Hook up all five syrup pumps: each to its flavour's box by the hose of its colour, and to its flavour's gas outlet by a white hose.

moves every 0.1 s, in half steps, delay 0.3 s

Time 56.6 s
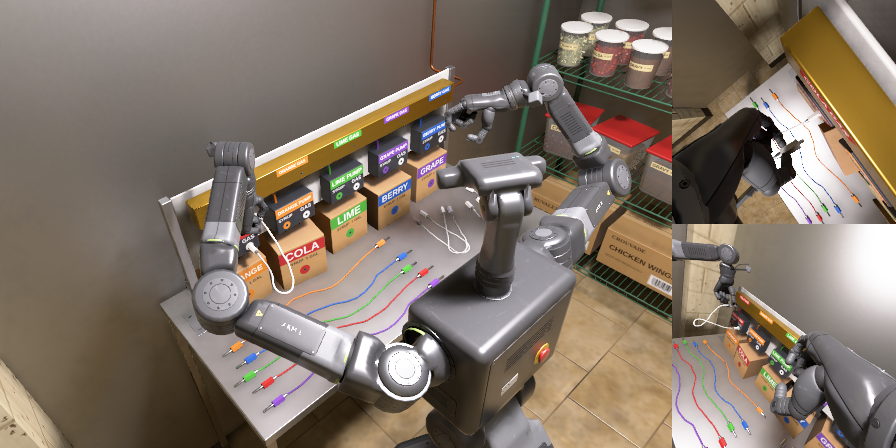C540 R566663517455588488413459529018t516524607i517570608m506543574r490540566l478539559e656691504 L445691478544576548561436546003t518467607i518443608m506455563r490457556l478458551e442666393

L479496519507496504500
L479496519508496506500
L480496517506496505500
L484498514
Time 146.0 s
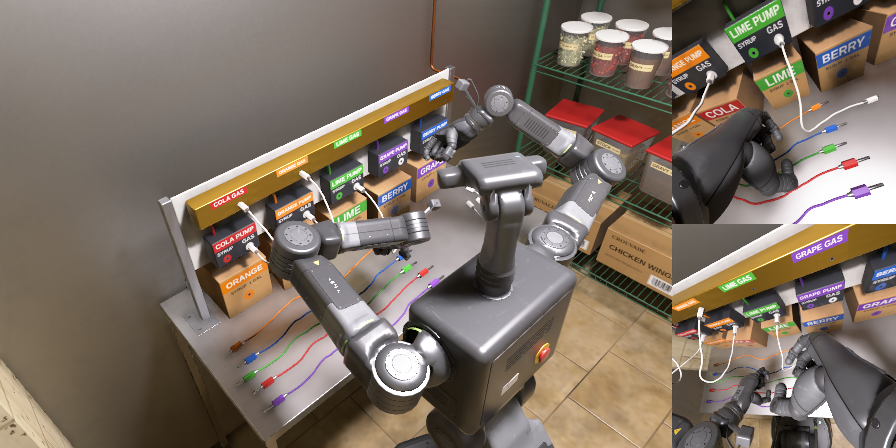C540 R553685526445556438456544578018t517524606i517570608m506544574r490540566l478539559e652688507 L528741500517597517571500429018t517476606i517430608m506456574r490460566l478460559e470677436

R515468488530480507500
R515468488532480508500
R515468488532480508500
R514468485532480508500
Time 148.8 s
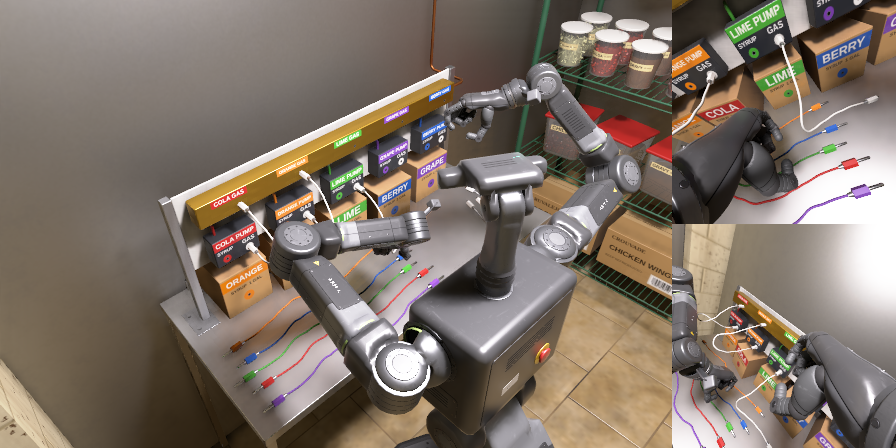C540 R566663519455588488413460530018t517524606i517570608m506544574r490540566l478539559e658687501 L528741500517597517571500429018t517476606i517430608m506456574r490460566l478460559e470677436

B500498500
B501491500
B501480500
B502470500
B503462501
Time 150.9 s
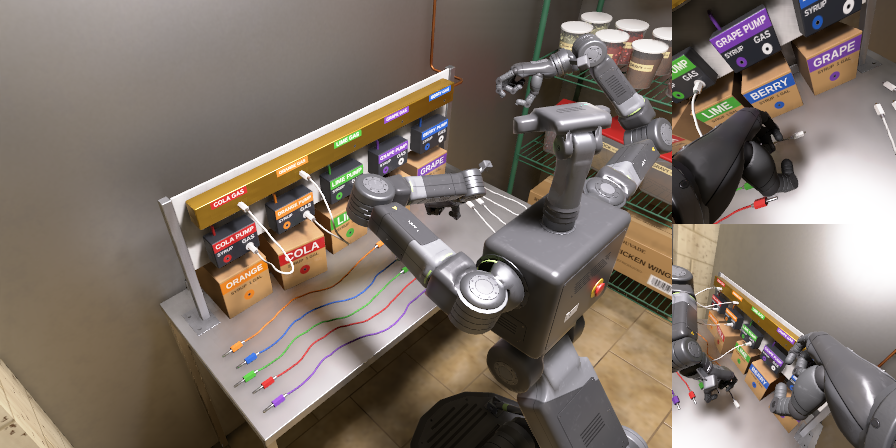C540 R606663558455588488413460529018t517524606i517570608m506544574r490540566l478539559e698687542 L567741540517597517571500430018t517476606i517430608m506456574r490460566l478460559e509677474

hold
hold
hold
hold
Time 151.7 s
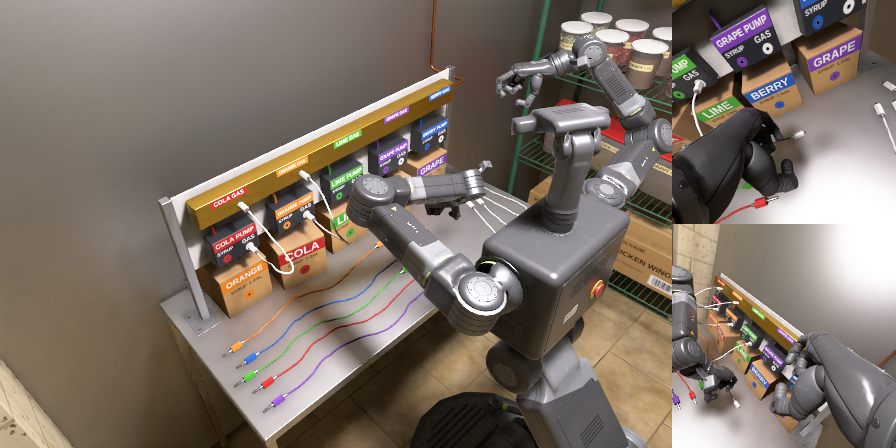C540 R606663558455588488413460529018t517524606i517570608m506544574r490540566l478539559e699687542 L568741540517597517571500430018t517476606i517430608m506456574r490460566l478460559e510677475

L463544542
L459558544
L462566543e506542510
L471568535e505546507
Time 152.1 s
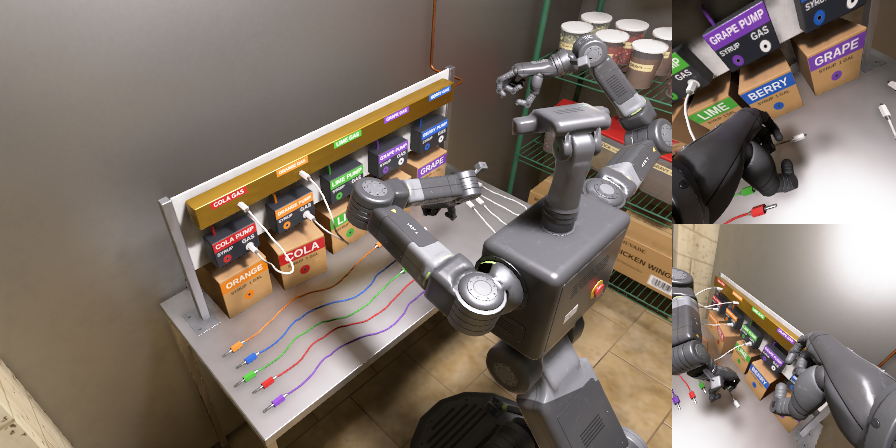C540 R607663558455588488413460529018t517524606i517570608m506544574r490540566l478539559e699687542 L565745544517597517571500430018t517476606i517430608m506456574r490460566l478460559e509680475

L480562521e503562504
L491548509e502554501
L495534502
L498514499
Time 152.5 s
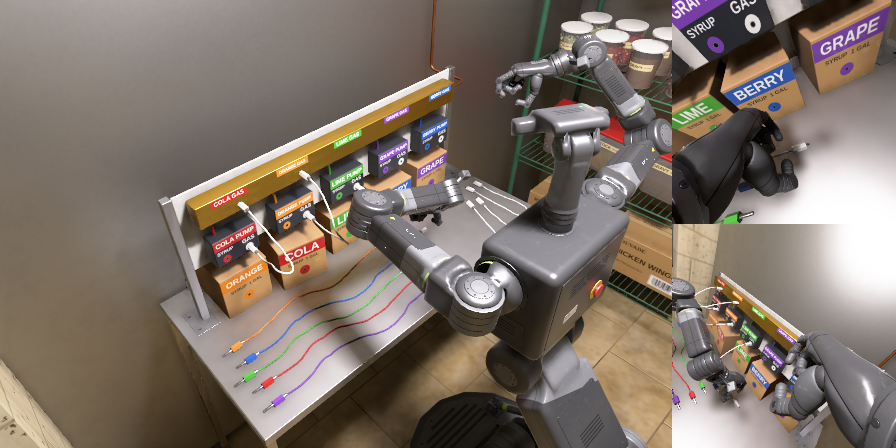C540 R606663558455588488413460529018t517524606i517570608m506544574r490540566l478539559e699687542 L557759553517597517571500430018t517476606i517430608m506456574r490460566l478460559e509689476

hold
hold
L499498497
hold
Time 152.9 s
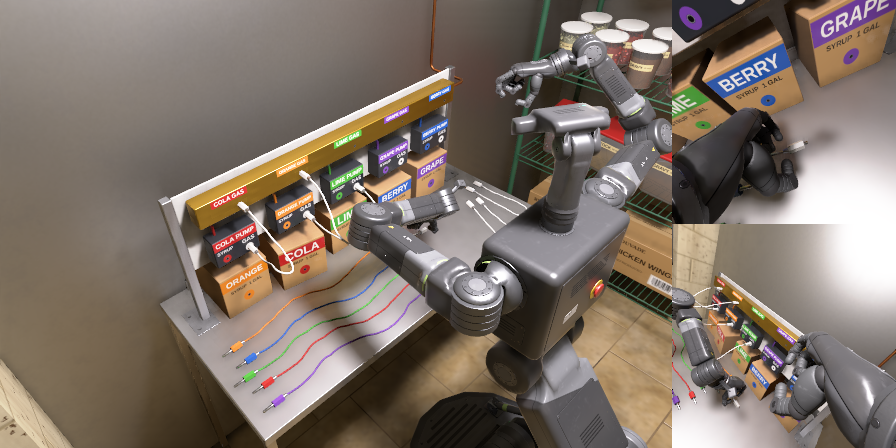C540 R606663558455588488413460529018t517524606i517570608m506544574r490540566l478539559e699687542 L556767554517597517571500430018t517476606i517430608m506456574r490460566l478460559e509697476

L497500501498500504500
L493502505495498506500e513508509
L491504509491498509500e520514513
L492506507487496511500e526516516
L495508506486496513500e529516517
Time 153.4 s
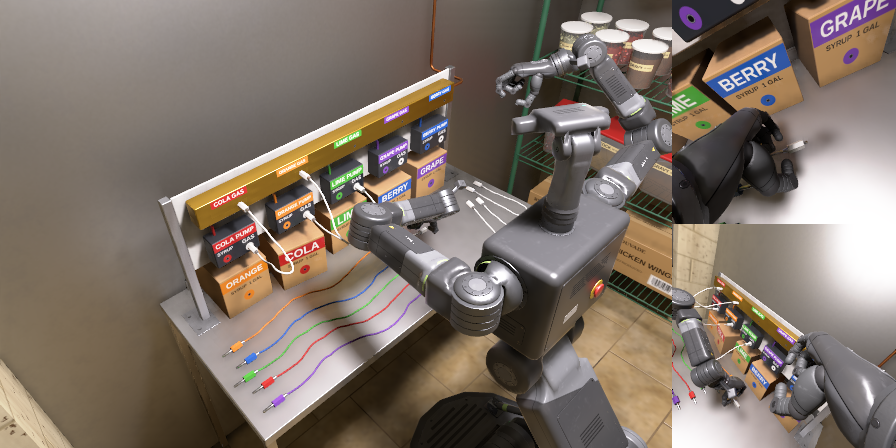C540 R606663558455588488413460529018t517524606i517570608m506544574r490540566l478539559e699687542 L556767554516597517571500430018t517476606i517430608m506456574r490460566l478460559e510697476

L495512504487496511500e529518517
L496514503488498510500e528522515
L496522503491498509500e525536508
L497528501494498508500e522540505
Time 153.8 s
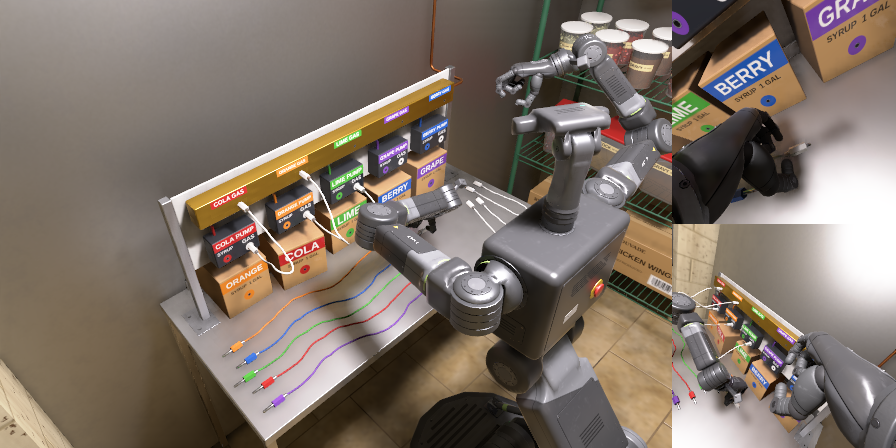C540 R606663558455588488413460529018t517524606i517570608m506544574r490540566l478539559e699687542 L554768556509599510572500431018t517476606i517430608m506456574r490460566l478460559e514700479

L498530499e515538501
L498518499e509524500
L499508497
hold
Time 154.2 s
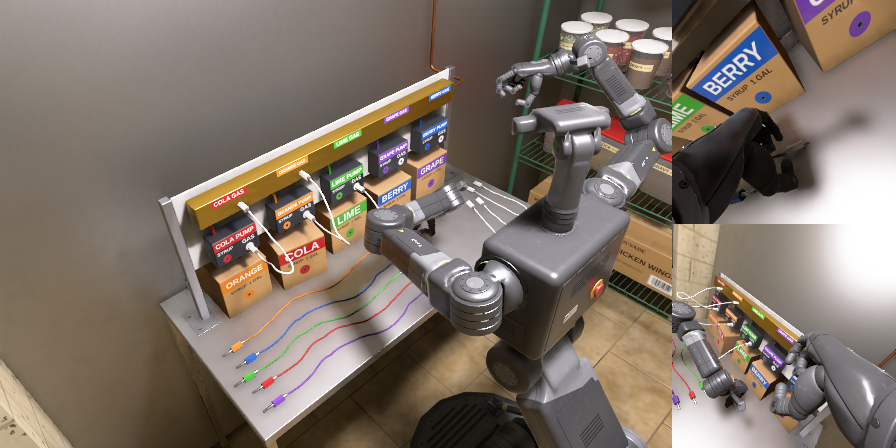C540 R606663558455588488413460529018t517524606i517570608m506544574r490540566l478539559e699687542 L553773557502600502574500432018t517476606i517430608m506456574r490460566l478460559e519706481

hold
Lt501496501i501505500
hold
Lt501496500i501505500
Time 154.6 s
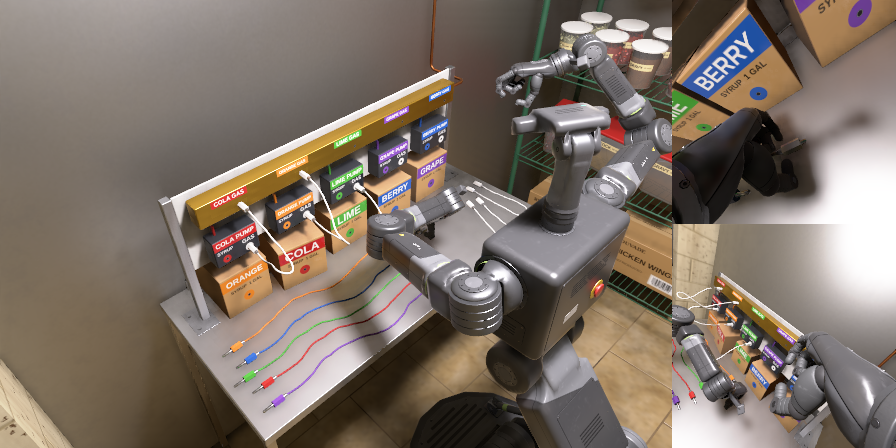C540 R606663558455588488413460529018t517524606i517570608m506544574r490540566l478539559e699687542 L553776557501600502574500433018t517476606i517430608m506456574r490460566l478460559e519709480

Lt500497500i500505500
Li500505500
Lt500498500i500505500
Lt500497500i501505500
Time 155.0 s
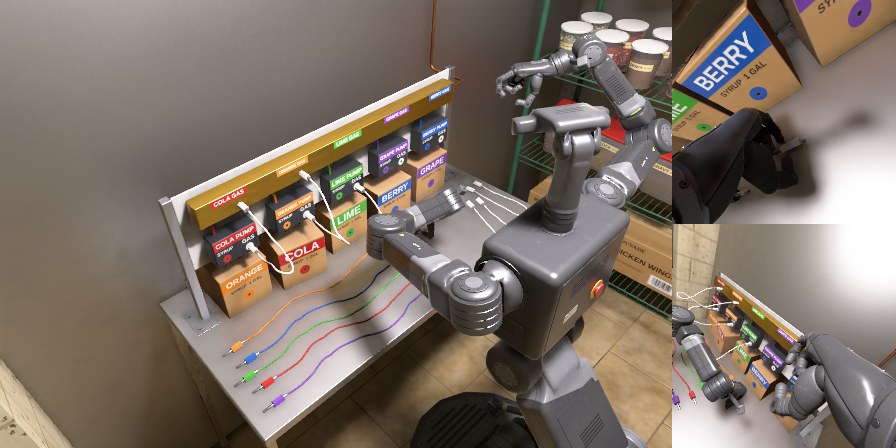C540 R606663558455588488413460529018t517524606i517570608m506544574r490540566l478539559e699687542 L553776557501600502574500433011t518472607i518436608m506456574r490460566l478460559e519709480

Lt500496500i501505500
Lt500496500i501506500
Lt500499498i500502498
Lt501497497i501504496m500500498r500500497l501500498
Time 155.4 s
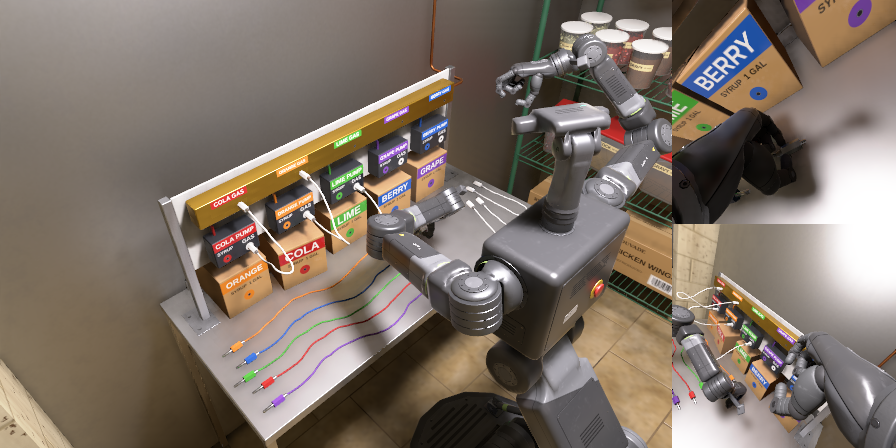C540 R606663558455588488413460529018t517524606i517570608m506544574r490540566l478539559e699687542 L553776557501600502574500433006t517469607i518441608m506456574r490460566l478460559e519709480

Lt501494496i501505496m500500497
Lm500500497r500500497l501499497
Li501507497m500500497r500500497
L501500498504500497500m500500497r500500497l500500498
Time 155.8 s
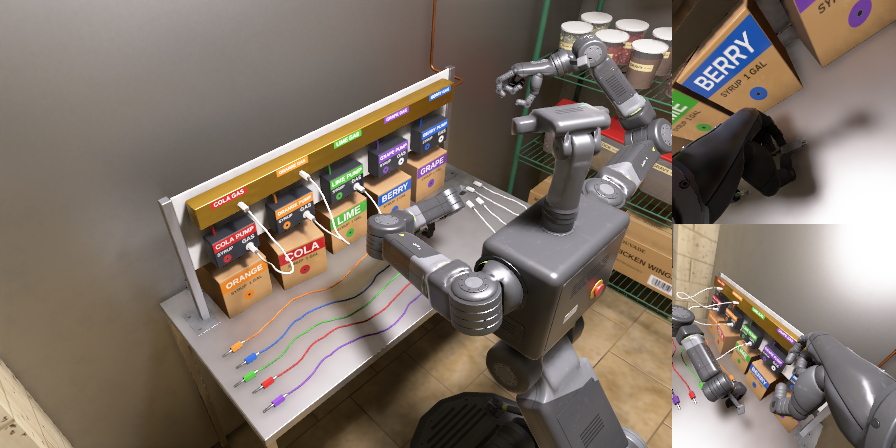C540 R606663558455588488413460529018t517524606i517570608m506544574r490540566l478539559e699687542 L553776557501600502574500433003t518468606i519443607m506456573r490460565l479460558e519709480

L501504498509500491500i501507497m500500497r500500497l500500498e488528485
L499508497514500487500e480546474
L496510495514500485500t500495497m500500497r500499497l500499498e477552470
L496508498516500486500e482550470
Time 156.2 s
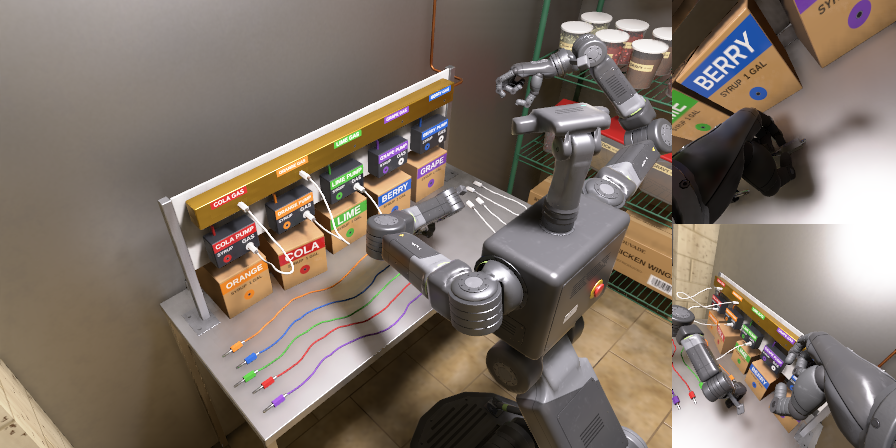C540 R606663558455588488413460529018t517524606i517570608m506544574r490540566l478539559e699687542 L553776557502600503574500433002t518467606i519443608m506456569r490460561l479460555e519710480

L498508499516500486500m500500497r500499498l500499498e487552469
L499508497512500490500e492540476
Lm500499498r500499498l500499498
L498506499501500498500
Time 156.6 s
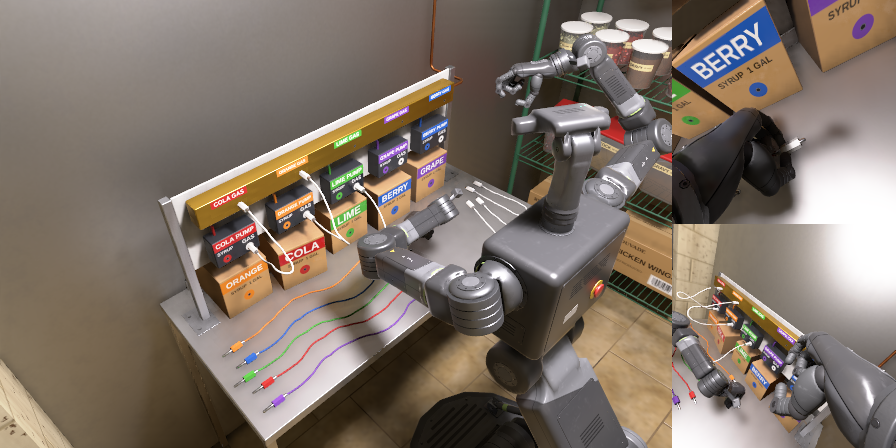C540 R606663558455588488413460529018t517524606i517570608m506544574r490540566l478539559e699687542 L553778557513598514574500433002t518466606i519443608m506456566r490459558l478459553e514719474

hold
Lt500496498m500500499r499498499
L499506497t500494497i501508496r499499500
Lt501489495i502513494m500500501l501501501
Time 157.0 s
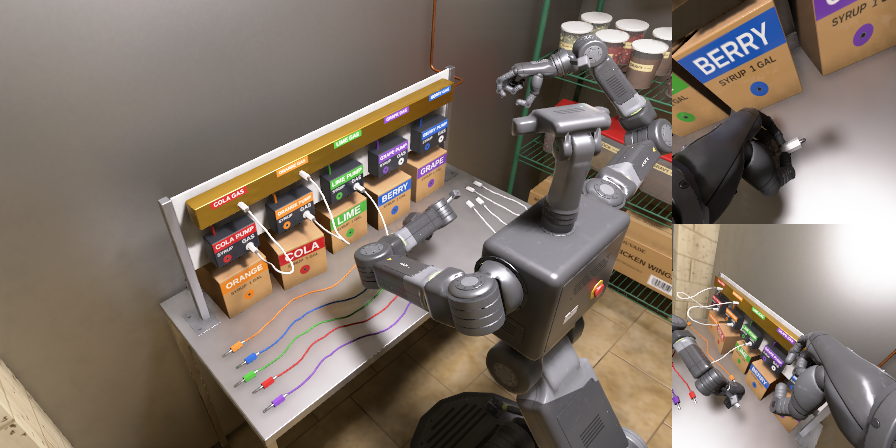C540 R607663558455588488413460529018t517524606i517570608m506544574r490540566l478539559e699687542 L554778557516597518574500432002t518466606i519443607m506455563r490458556l478458551e513724471

Lt501487493i503515491m500500501
hold
Lm500500499
Lt503487493i501514492l500500499
hold
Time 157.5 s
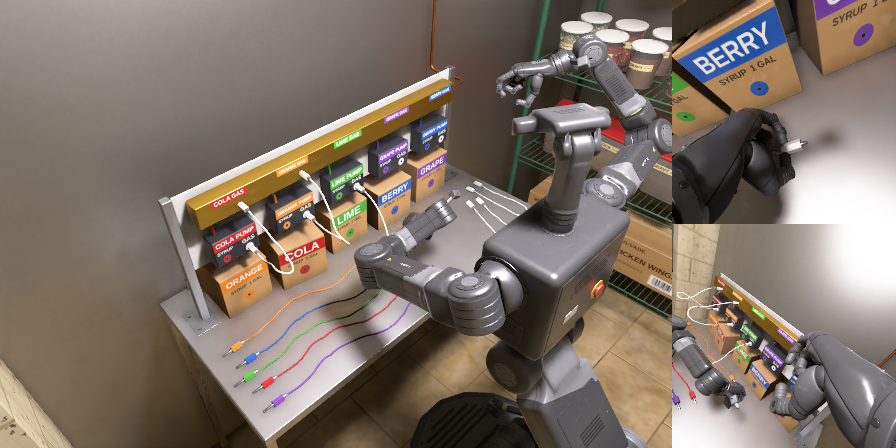C540 R606663558455588488413460529018t517524606i517570608m506544574r490540566l478539559e699687542 L553778557516597518574500432002t517466606i523443607m506455564r490457556l478458551e513724471

hold
hold
hold
L497486496
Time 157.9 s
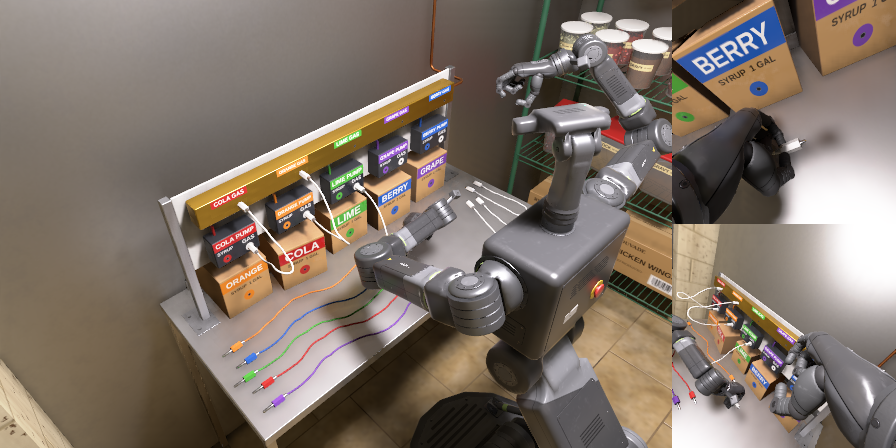C540 R606663558455588488413460529018t517524606i517570608m506544574r490540566l478539559e699687542 L554778557516597518574500432001t517466605i519443607m506455563r490457556l478459551e513724471

L497464496
L496442495
L493432492501498498500
L491426486501494494500
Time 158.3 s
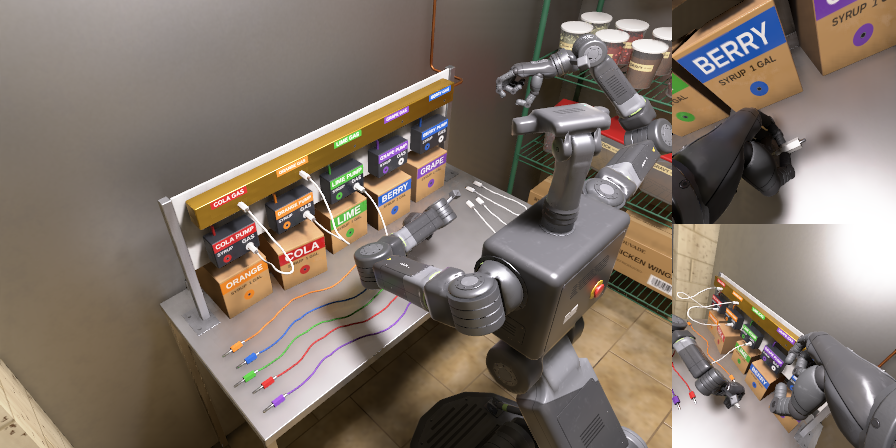C540 R606663558455588488413460529018t517524606i517570608m506544574r490540566l478539559e699687542 L553778557516597518574500432002t518466606i519443607m506455563r490457556l478459551e512724471

L488422485501488489500e482466500
L483420480499480484500
L482420477499476479500
L479424476498472477500
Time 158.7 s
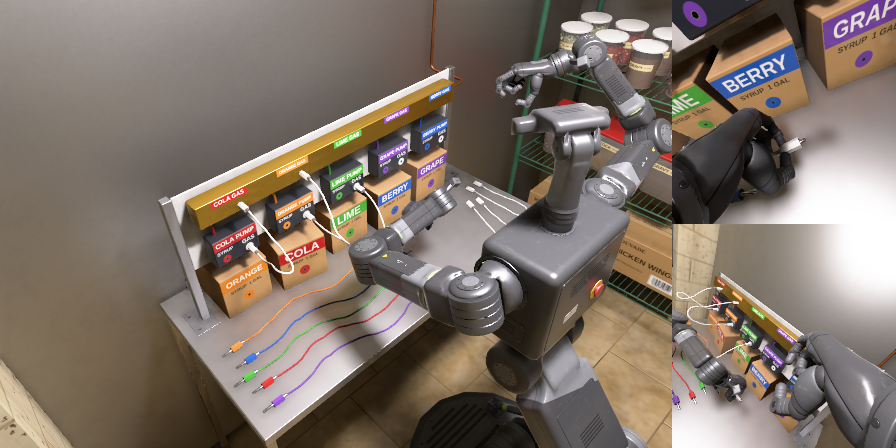C540 R606663558455588488413460529018t517524606i517570608m506544574r490540566l478539559e699687542 L552765556518597518575499434002t518466606i519443608m506455563r490457556l478459551e509719470

L477424475499470475500
L477430475499470475500e484480492
L477434475499470475500e480466492
L479436476499472475500e474450489
